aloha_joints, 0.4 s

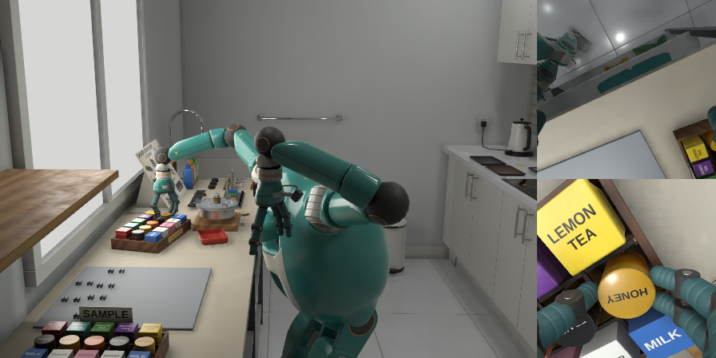R joints 70 112 -75 83 -66 72 -39, 364 -636 66, 0 1 -100, -90 -43 0, 39, tips 0 -30 145, 12 26 147, -12 27 147. L joints 127 117 -72 130 -53 110 88, 267 360 272, -1 0 -100, 76 65 0, 126, tips 0 75 145, 12 -74 147, -12 -74 147. Torso joints 442. Base. Camera 697 1594 722, -32 -92 -23, -95 33 0
[2.220, 2.036, -1.251, 2.260, -0.923, 1.912, 1.530, 1.00, 0.000, 0.075, 0.145, 0.012, -0.074, 0.147, -0.012, -0.074, 0.147, 1.226, 1.963, -1.302, 1.451, -1.158, 1.264, -0.683, 0.31, 0.000, -0.030, 0.145, 0.012, 0.026, 0.147, -0.012, 0.027, 0.147, 0.442, 0.000, 0.000, 0.000]

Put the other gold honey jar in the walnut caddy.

[2.220, 2.036, -1.251, 2.260, -0.923, 1.913, 1.530, 1.00, 0.000, 0.075, 0.145, 0.012, -0.074, 0.147, -0.012, -0.074, 0.147, 1.225, 1.962, -1.303, 1.452, -1.157, 1.261, -0.683, 0.37, 0.000, -0.033, 0.145, 0.012, 0.031, 0.147, -0.012, 0.031, 0.147, 0.442, 0.000, 0.000, 0.000]
